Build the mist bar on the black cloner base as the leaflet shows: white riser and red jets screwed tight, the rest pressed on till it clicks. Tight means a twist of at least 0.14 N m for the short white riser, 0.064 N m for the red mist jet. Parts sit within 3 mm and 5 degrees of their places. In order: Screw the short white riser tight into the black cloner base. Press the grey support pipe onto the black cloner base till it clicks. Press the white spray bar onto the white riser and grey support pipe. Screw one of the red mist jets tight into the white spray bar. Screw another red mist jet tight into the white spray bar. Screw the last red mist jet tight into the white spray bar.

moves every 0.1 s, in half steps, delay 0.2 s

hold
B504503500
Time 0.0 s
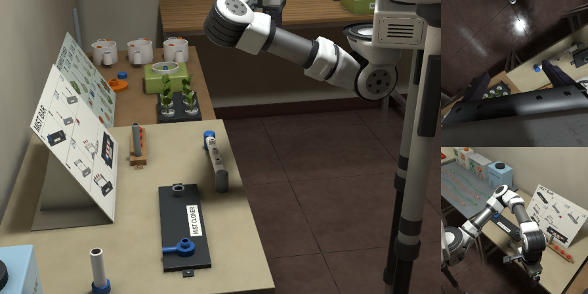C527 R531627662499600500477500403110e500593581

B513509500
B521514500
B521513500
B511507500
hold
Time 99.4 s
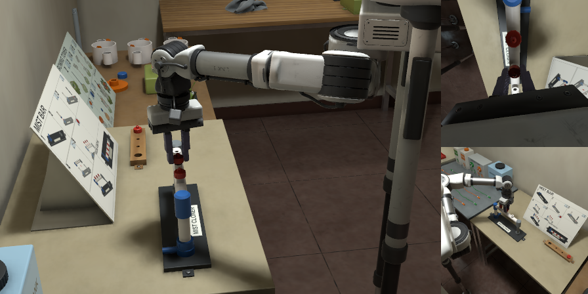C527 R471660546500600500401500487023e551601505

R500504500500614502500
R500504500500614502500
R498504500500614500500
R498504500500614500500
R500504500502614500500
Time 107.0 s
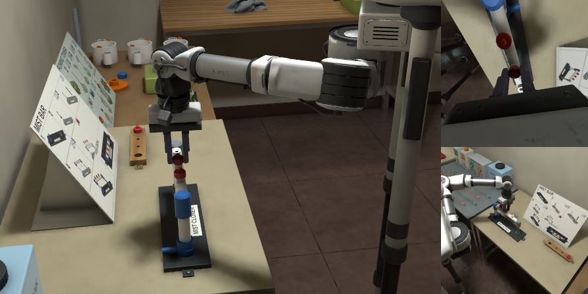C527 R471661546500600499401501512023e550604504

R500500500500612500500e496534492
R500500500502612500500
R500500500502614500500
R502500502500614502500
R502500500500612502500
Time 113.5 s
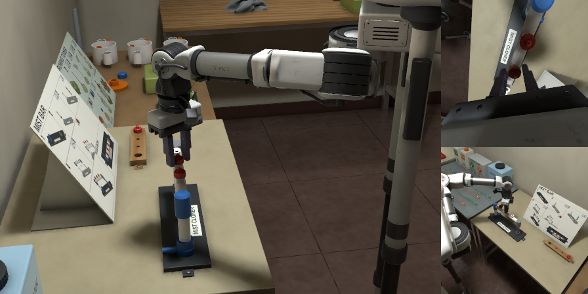C527 R471661547500600500425500434031e551597506

R500500498500508500500
R500502500500546500500
R500502500500588500500
R500502500500610500500
R500502500500614500500
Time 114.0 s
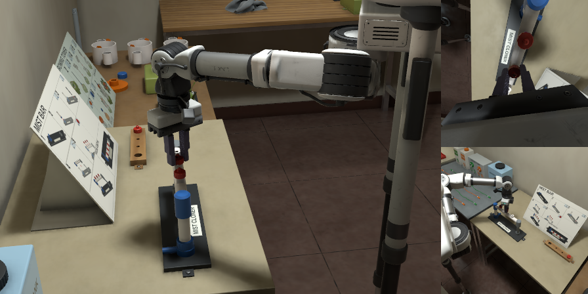C527 R471661547500600500412500453024e551600505

R500502500500614500500
R500502500500612500500e496538490
R500500500500612500500
R500500500502614500500
R500502500502614502500
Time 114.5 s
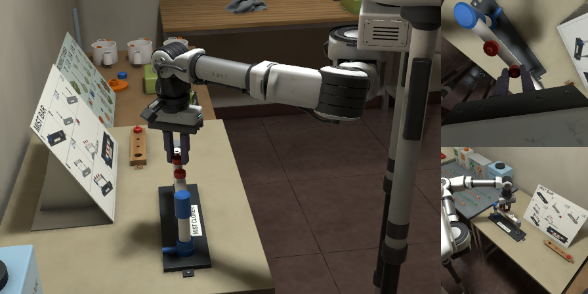C527 R471661546500600499410500543024e550607503

R500502500500614502500
R500500500500612500500
R500500500500612500500
R500500500500614500500
R500500500500614500500
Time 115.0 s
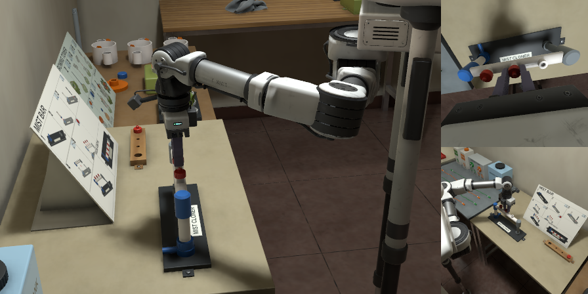C527 R471661546500600500502500600024e548615502

R500500500500612500500
R500500500500612500500e506494498
R500500500502614500500
R500500500502614502500
R500500500500614502500
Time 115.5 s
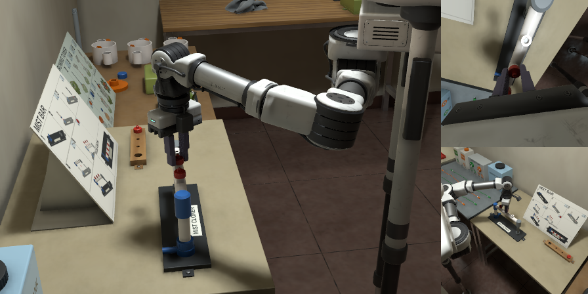C527 R471661547500600500582500558024e548617502

R500500500500612500500e500486502
R500500500500612500500e502480502
R500500498500614502500
R500500498500614502500
R500500500500612502500e498496502
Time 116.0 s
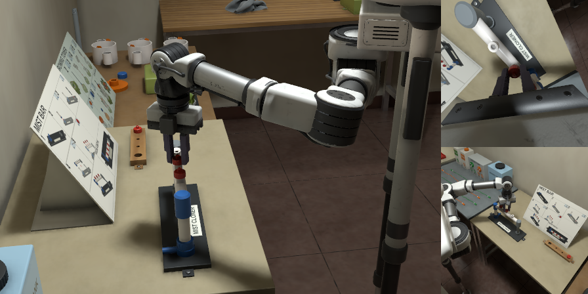C527 R471661547501600500591500458024e548617502

R500502500500612500500e502482502
R500500500500614500500
R500500500500614502500
R500500500502606502500
R500500500502566500500
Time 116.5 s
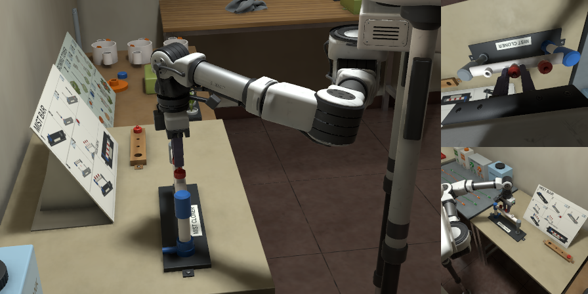C527 R471661546501600500510500400024e548617502

R500500500500524500500
R500500500500504500500
hold
R500500500500500500510
R500500500500500500508
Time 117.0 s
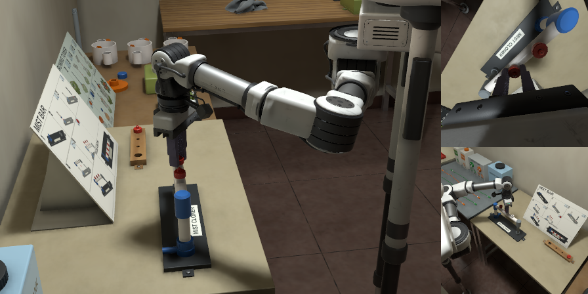C527 R471661546500600500460500408024e547620501

hold
hold
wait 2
R500500500500492500500
R500500500500458500500
R500500500500420500500
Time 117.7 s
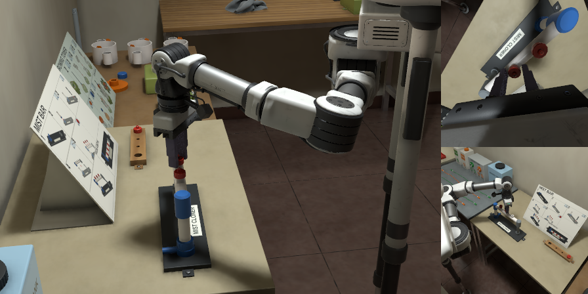C527 R471661546500600500461500408032e547620501

R500500500500402498500
R500500500500398498500
R500500500500398500500
R500500500500398500500
R500500500500398500500
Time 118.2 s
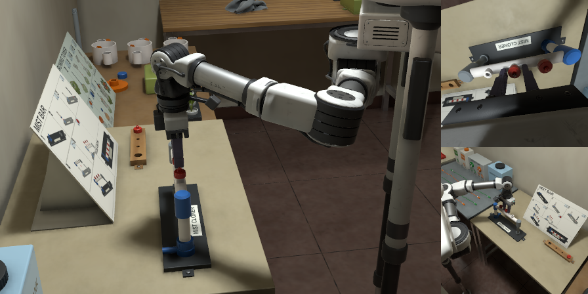C527 R471661546501600500526500403032e548616502

R500500500500398500500
R500500500500398500500
R500500500500398500500
R500500500500396500500
R500500500500404500500
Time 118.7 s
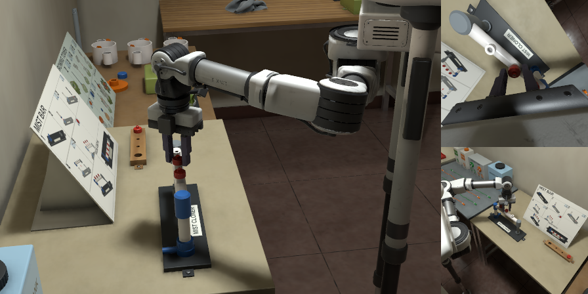C527 R471661546500600500593500464032e549610502

R500500500500440500500
R500500500502478500500
hold
R500500500500500500487
hold
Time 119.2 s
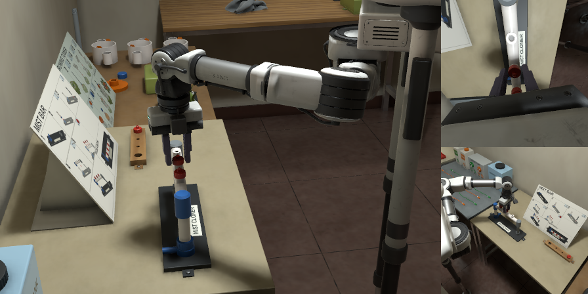C527 R471661547500600500596500528032e550606503

hold
hold
hold
hold
R500500500500506500500
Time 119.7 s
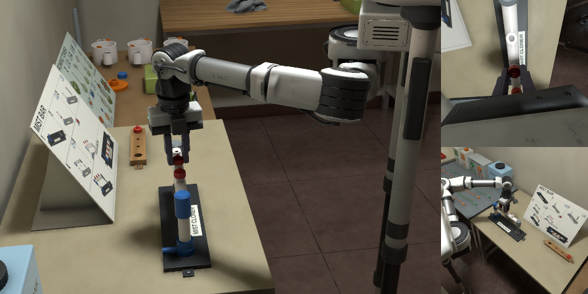C527 R471661547500600500596500528023e550606503

R500500500500538500500
R500500500500572500500
R500500500500590500500
R500500500500592500500
R500500500500592500500
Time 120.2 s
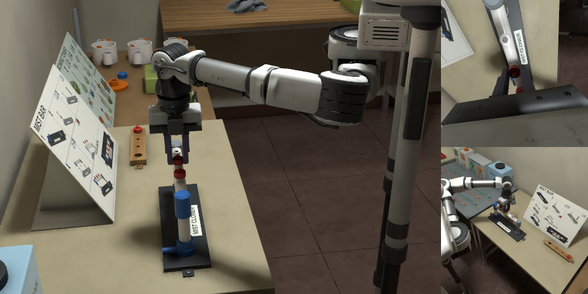C527 R471661547500600500600500493023e549609502

R500500500500592500500
R500500500500594502500
R500500500500592502500
R500500500500582500500
R500500500502572500500
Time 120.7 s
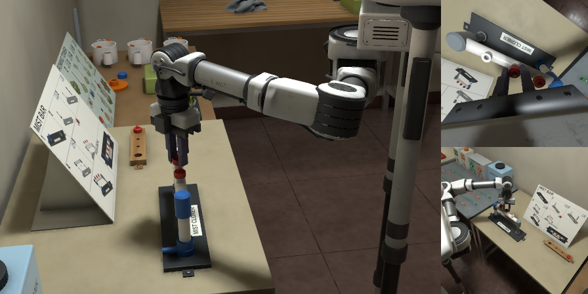C527 R471661546500600500567500426023e549614502

R500500500502566500500
R500500500500562500500
R500500500500540502500
R500500500500516502500
R500500500500504500500
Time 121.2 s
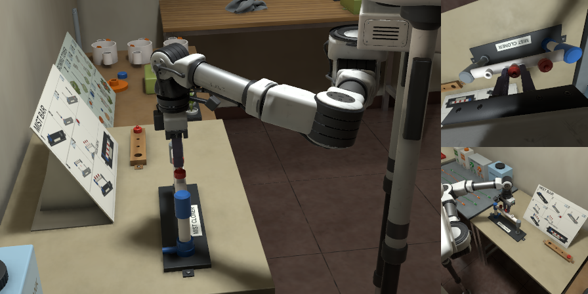C527 R471661546501600500504500400024e548618501

hold
R500500500500500500510
hold
hold
hold
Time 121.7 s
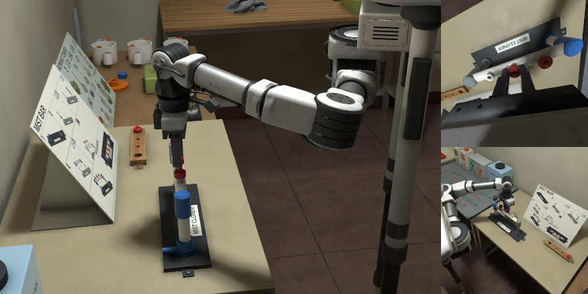C527 R471661546500600500501500400023e548618502

hold
hold
R500484500500492500506
R500466502500480500500
R496456510500470500500
R489458527500462500500
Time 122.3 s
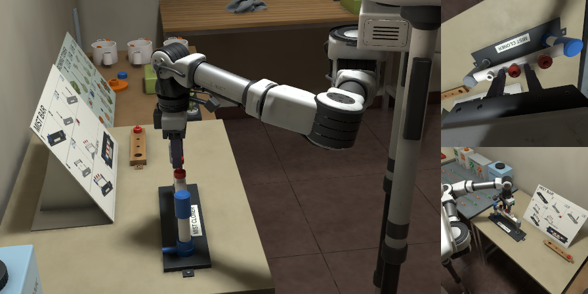C527 R471660547500600500503500400039e548617502

R479474557500452500500
R472490583500446498500
R467502598500442498500e432462539
R465506602500440500500e428466546
R465510600500440500500
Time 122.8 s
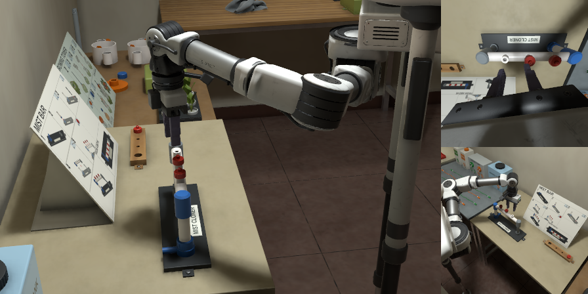C527 R467652558500600500540500409039e539609506

R467518600500440500500
R467526598500438500500
R467532598500438502500
R467536596500440502500
R467538596500440500500
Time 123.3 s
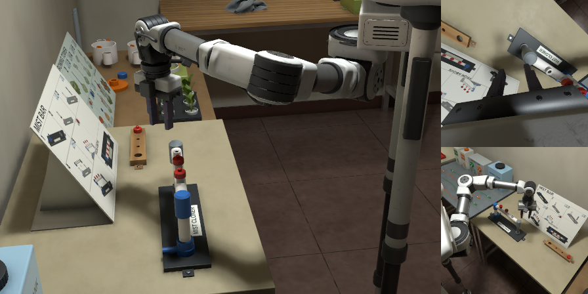C527 R457657587501600500586499449039e516602523

R467538596502440500500
R469540594500440502500
R469540594500440502500
R467538596500440502500
R467538594500440500500
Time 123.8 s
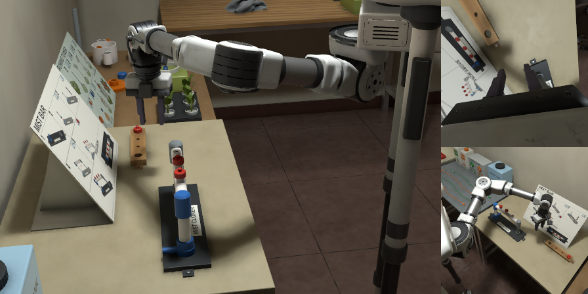C527 R448667613500600500600500502039e500604543

R467540594500440500500
R467540594500440502500
R467540596500440502500
R467540596500440502500
R467540594500440502500
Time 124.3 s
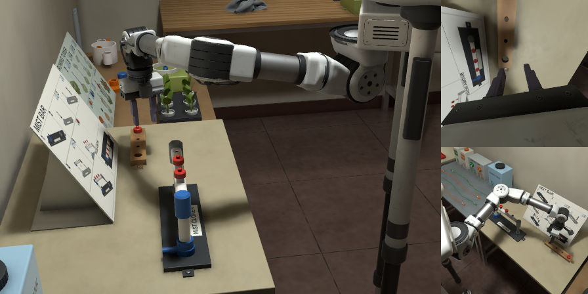C527 R440677636501600500587500550039e490608562

R467538594500442502500
R468536588500446502500
R475528569502458502500
R484518545502470502500
R491508520
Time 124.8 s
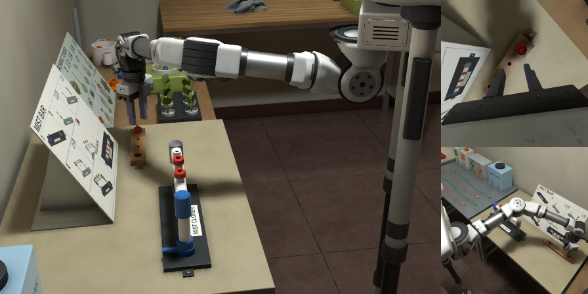C527 R431688663500600499546500589039e485617594

R496502506500496500500
hold
hold
hold
R500516500
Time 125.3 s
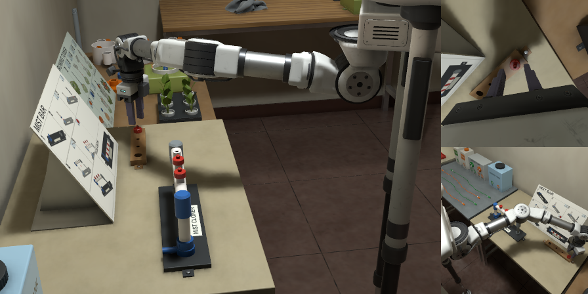C527 R429690667500600500537500593039e485619598

R500534500
R500542502
R500538500
R502524500
hold
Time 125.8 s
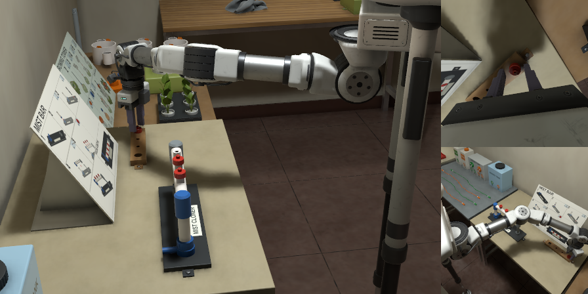C527 R429697667500600500537500593039e485623598

hold
R500498500500500500481
hold
hold
hold
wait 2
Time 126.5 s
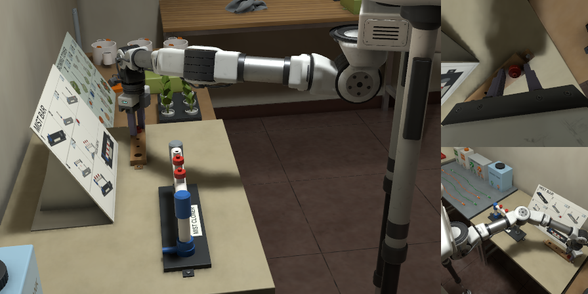C527 R429698667500600500537500593039e485623598

hold
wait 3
R500484500500490500500
R502466494500478500500
R509454472500466500500
R517450447500454500500
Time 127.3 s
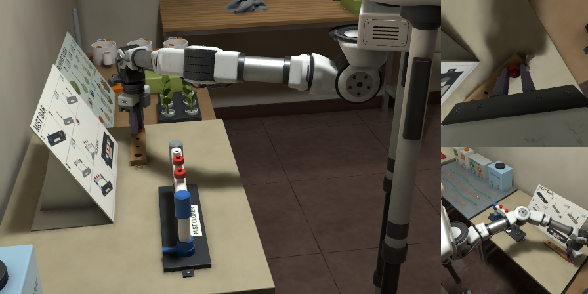C527 R429697667500600500534500594023e485623598

R528452425500446500500
R534454412500442498500
R535456406500440498500
R535456406500440498500
R535456404500440498500
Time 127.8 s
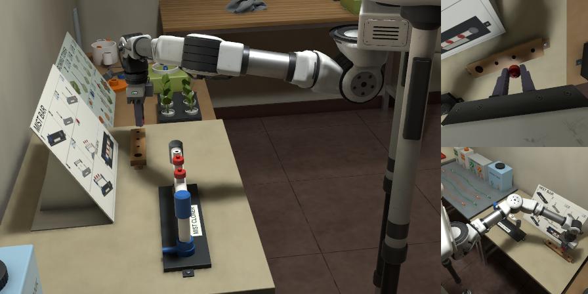C527 R434684652499600500492500600023e486610580

R535456406500440498500e538458412
R535456406500440498500e537488406
R533456406500440498500e539504404
R533456406500442498500e543510408
R533454406500442498500e550498415
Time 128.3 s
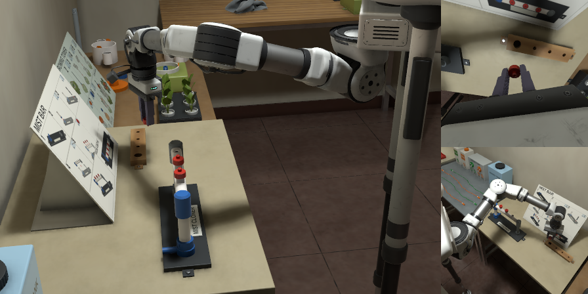C527 R445672625499600500436499577023e498600549

R533454406498440498500e552502421
R533456406498440498500e558494427
R535462404500440498500e567488431
R535466402500440500500e567502431
R535476402500440500500e569508435
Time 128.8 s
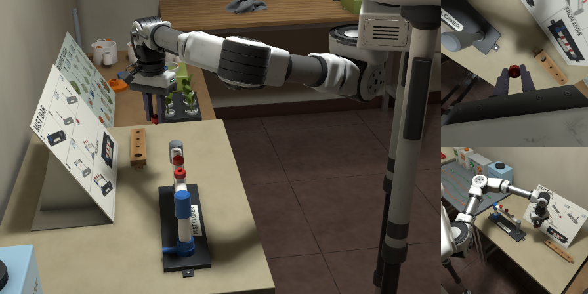C527 R454660600500600500405500532023e513598528

R535484400500440498500e575496442
R537492400500442498500e582488450
R535496406500444498500e580488456
R526500427500456500500e561492471
R518500451498472500500
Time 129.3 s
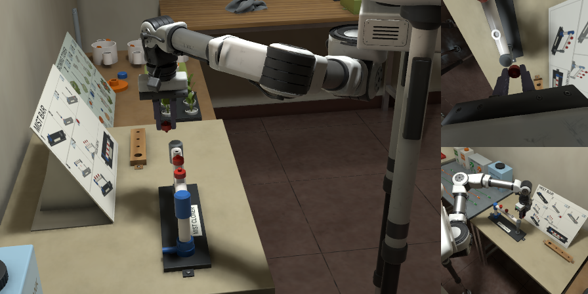C527 R464655573500600500403500478023e534598513

R509500476498486498500
hold
hold
hold
hold
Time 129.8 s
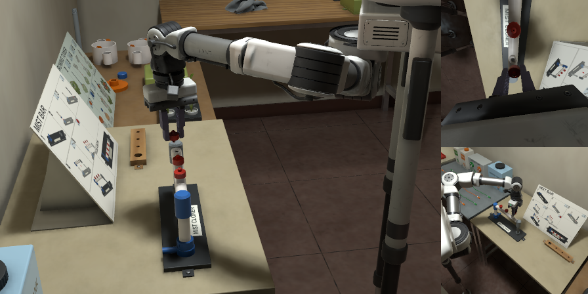C527 R467655564501600500408500460023e539597510

R502506494500490502500
R505512490500480500500
R507516488500476500500
R507514488500476500500
R506514492500484500500
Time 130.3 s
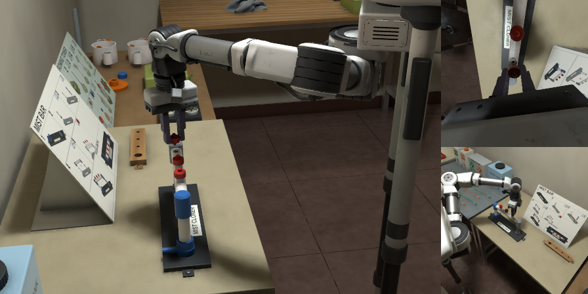C527 R468656563501600500413500452023e540597510

R502512498
R500512500
R500510500
R500508500
R500506500500508500500
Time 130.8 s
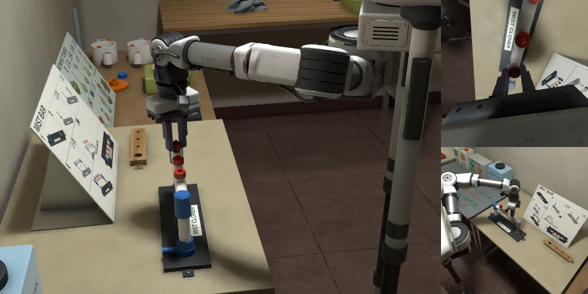C527 R469660561500600500417500444024e542597509

R500504500500546500500
R500504500500588500500
R500504500502610500500e493542488
R500504500500614500500
R500504500500614500500
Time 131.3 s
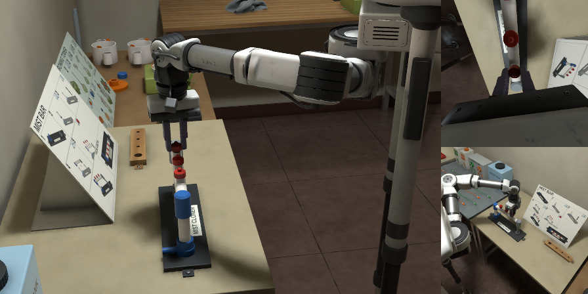C527 R469660561500600499402500483023e541600508

R500504500500614500500
R500504500500614500500
R500504500500614500500
R500504500502614500500
R500504502502614500500e494538494
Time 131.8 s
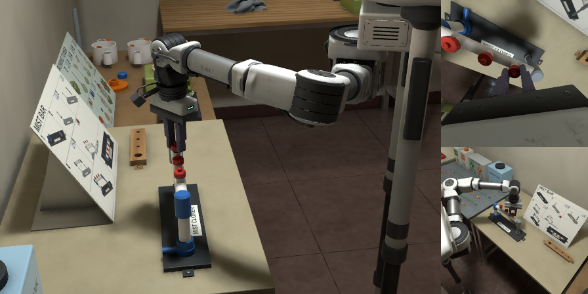C527 R469660561500600499435500576023e540608506

R500504502502614502500
R500504502502616502500
R500504502500616500500
R500504502500614500500
R500504502502614500500e502496500
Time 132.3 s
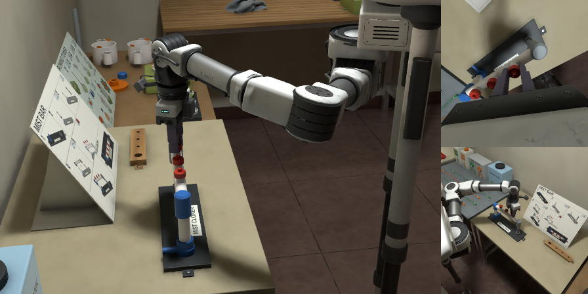C527 R469661561499600500533500595023e538616505

R500504502502614500500
R500504502500614500500
R500504502500616500500e496512500
R500504502502616500500e504488500
R500504500502614500500
